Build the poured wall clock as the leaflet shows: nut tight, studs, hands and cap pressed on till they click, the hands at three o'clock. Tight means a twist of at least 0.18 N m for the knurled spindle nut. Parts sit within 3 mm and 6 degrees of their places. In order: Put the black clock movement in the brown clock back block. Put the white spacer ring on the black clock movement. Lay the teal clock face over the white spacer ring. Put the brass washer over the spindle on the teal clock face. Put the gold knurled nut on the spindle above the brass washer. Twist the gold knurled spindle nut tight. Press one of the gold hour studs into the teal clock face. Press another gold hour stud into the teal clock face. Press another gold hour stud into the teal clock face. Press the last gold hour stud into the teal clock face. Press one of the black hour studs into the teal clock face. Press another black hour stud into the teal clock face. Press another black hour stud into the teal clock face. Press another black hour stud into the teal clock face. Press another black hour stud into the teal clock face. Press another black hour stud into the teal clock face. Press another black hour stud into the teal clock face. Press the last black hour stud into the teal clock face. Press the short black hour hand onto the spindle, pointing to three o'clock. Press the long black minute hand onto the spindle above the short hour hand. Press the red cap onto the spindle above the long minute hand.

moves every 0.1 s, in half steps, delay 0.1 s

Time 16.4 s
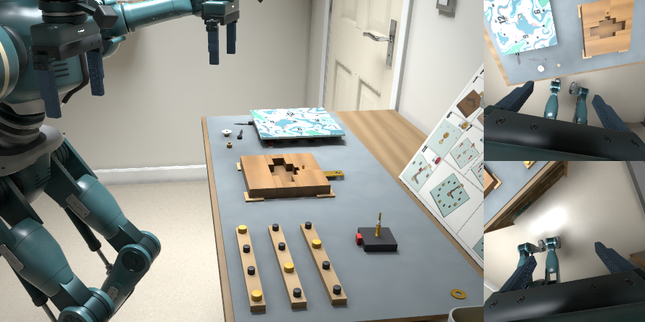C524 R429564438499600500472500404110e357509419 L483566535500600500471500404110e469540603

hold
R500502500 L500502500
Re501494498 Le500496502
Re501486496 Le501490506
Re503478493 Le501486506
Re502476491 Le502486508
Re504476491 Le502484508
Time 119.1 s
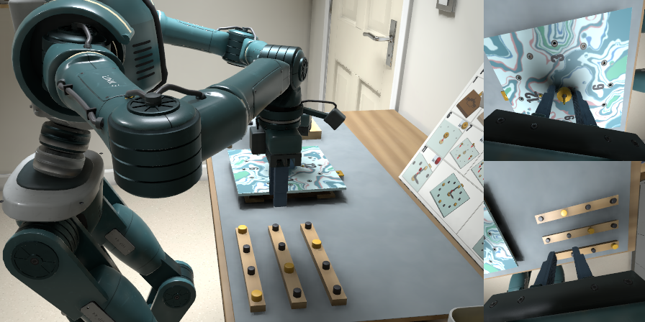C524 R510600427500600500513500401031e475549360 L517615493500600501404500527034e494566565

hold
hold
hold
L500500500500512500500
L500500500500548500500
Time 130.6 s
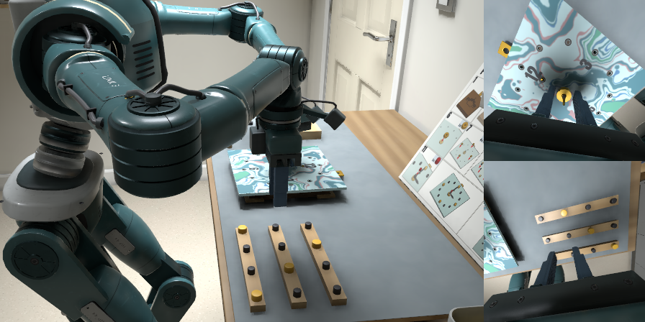C524 R510600427500600500513500401031e475549360 L517616493500600500413501452034e496550565

L500500500500472500500
L500500500500430500500
L500500500500404500500
L500500500500398498500
L500500500500396498500
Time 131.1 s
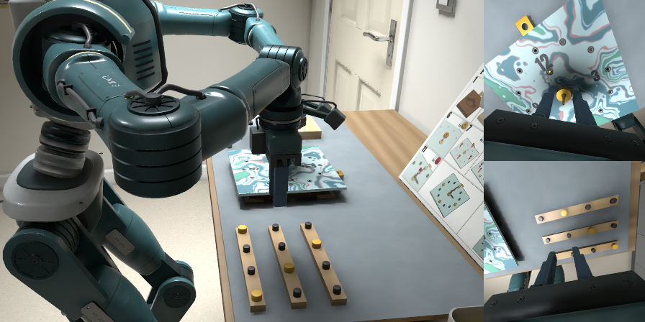C524 R510600427500600500513500401031e475549360 L517616493500600500449501414034e496551565

L500500500500394500500
L500500500500394500500
L500500500500396498500
L498502500500396498500
L500502500500396498500e500502500
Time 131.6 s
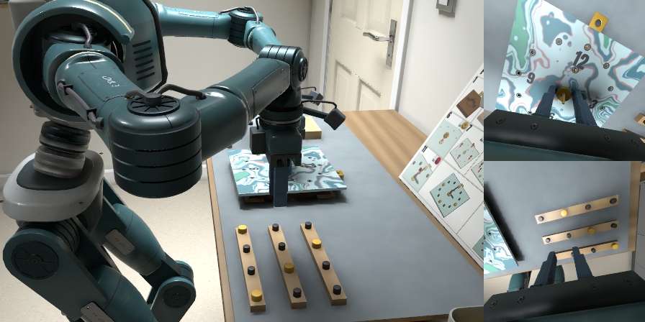C524 R510600427500600500513500401031e475549360 L517616493501600501543500410034e496553565

L500500500500396498500
L500498500500394498500
L500500500498394500500
L500500500498396500500
L500500502500396498500
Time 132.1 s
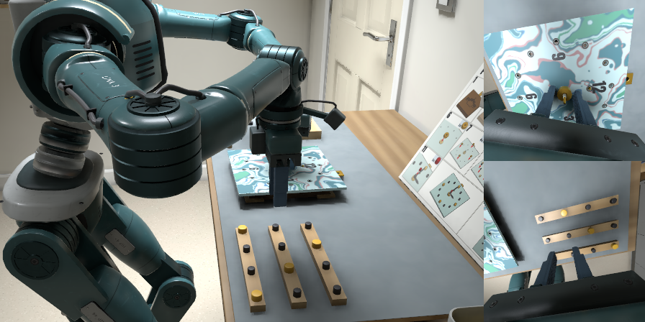C524 R510600427500600500513500401031e475549360 L517616493500600500599500486034e496555565

L500500500501396498500
L500500500500396498500
L500500500500396498500
L500500500500394500500
L500502498500394500500
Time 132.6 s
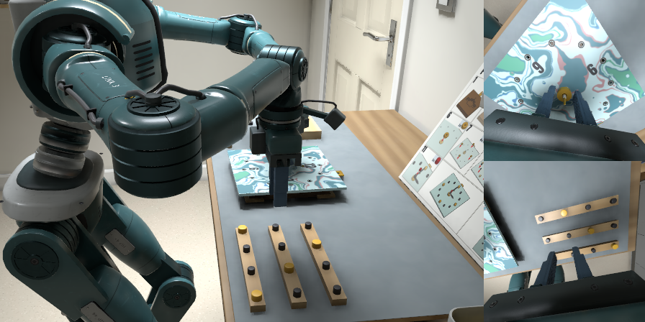C524 R510600427500600500513500401031e475549360 L517616493501600501567499574034e495558566

L500502500500396498500
L500500500500396498500
L498500500500396498500
L500500500500396498500
L500500500500396498500
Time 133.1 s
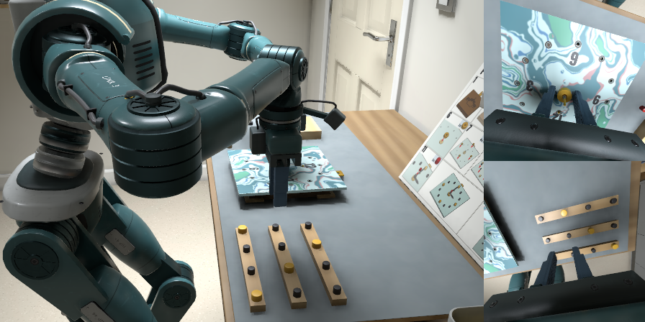C524 R510600427500600500513500401031e475549360 L517616493501600501475500597034e494562565

L500500500500394500500e499508496
L500500500500394500500
L500500500500396498500
L500500500500424498500
L500500500500466500500
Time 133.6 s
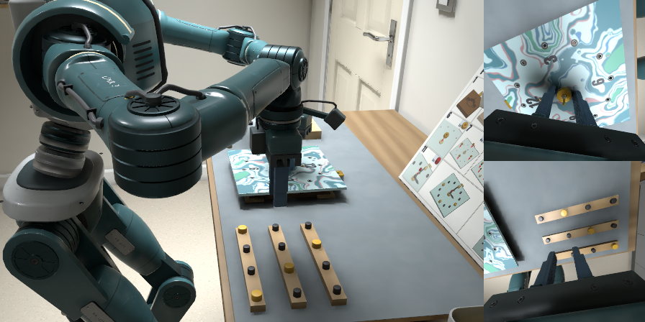C524 R510600427500600500513500401031e475549360 L517616493501600501406500535034e494565565

hold
L500500500500500500482
L500500500500500500500
hold
hold
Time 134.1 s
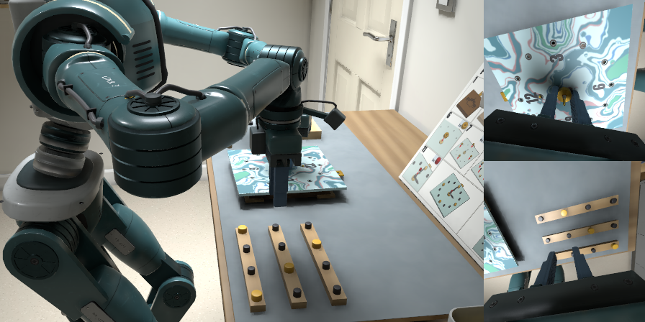C524 R510600427500600500513500401031e475549360 L517616493500600501404500528024e494566565

hold
L500500500500526500500
L500500500500566500490
L500500500500590502500
L500500500500598502500
L500500500500598502500
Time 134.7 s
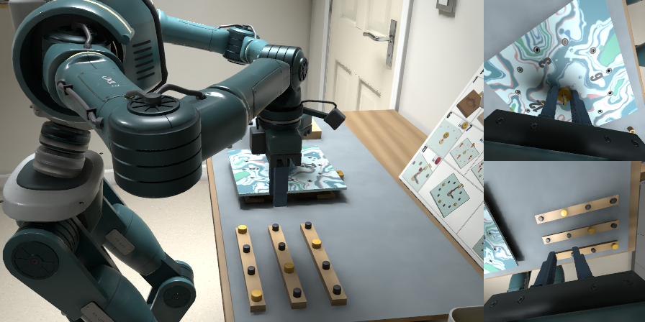C524 R510600427500600500513500401031e475549360 L517616493500600501429500570023e494563565

L500500500500598502500
L500500500500598502500
L500502500500598500500
L500502500500600500500
L500500500500600502500
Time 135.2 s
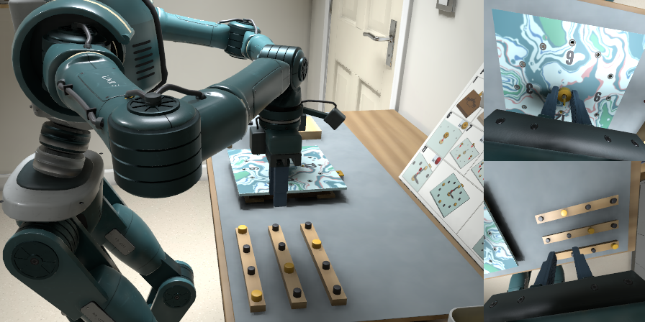C524 R510600427500600500513500401031e475549360 L517616493501600500504500600023e495561566

L500500498502598501500
L500500498502598501500
L500502498500598502500
L500502498500598502500
L500500498500586502500
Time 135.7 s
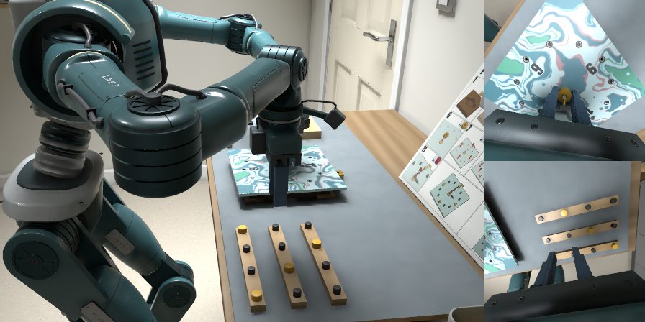C524 R510600427500600500513500401031e475549360 L517616493500600500582499557023e495557566

L500500498500568500500
L500500498500556500500
L500500498500550500500
L500500498502550500500
L500500498502550500500
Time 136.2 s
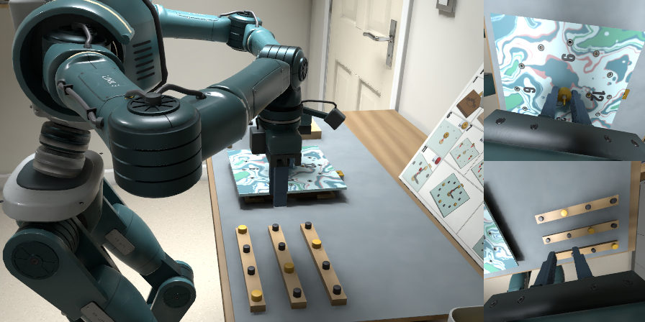C524 R510600427500600500513500401031e475549360 L517616494500600500600500493023e496555566

L500500498500550502500
L500500498500550502500
L500500498500550500500
L500500498500550500500
L500500498500550502500
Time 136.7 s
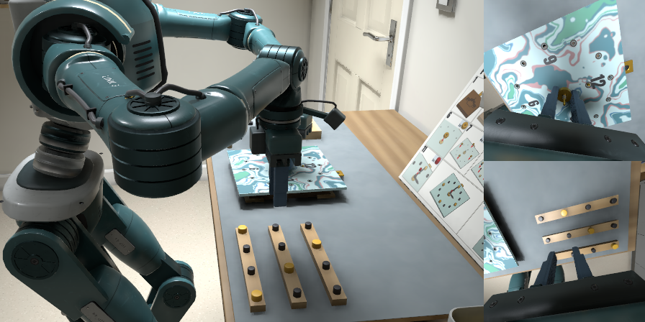C524 R510600427500600500513500401031e475549360 L517616494501600501588500453023e496554566

L500500498500552502500
L497500497500544500500
L497500497500530500500
L497500497500520502500
L498500499500516502500
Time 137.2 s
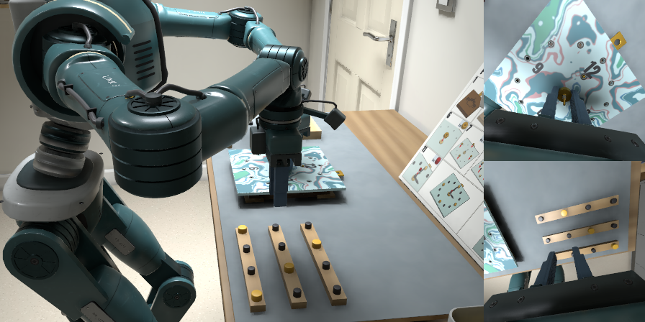C524 R510600427500600500513500401031e475549360 L517616494501600501563500423023e496553565

L498500499498516500500
L498500499500518500500
L497500497500526502500
L497500497500540502500
L497500497500540502500
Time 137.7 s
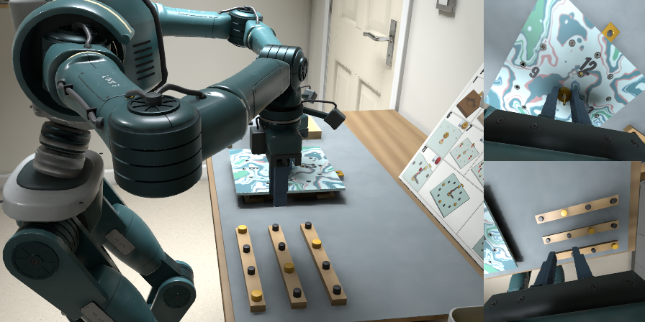C524 R510600427500600500513500401031e475549360 L517616494501600501549500413023e496553565

L497500497500530502500
L497500497500522502500
L497500497500518502500
L497500497500516500500
L497500497500516500500
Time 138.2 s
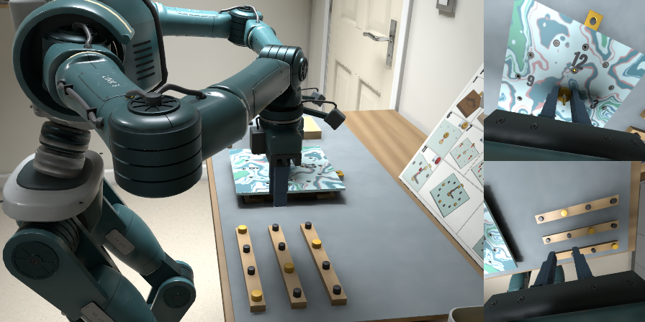C524 R510600427500600500513500401031e475549360 L517616494501600501525501403023e496552565

L497500497500526502500
L497500497500540502500
L497500497500540502500
L497500497500530500500
L500500500500486500500
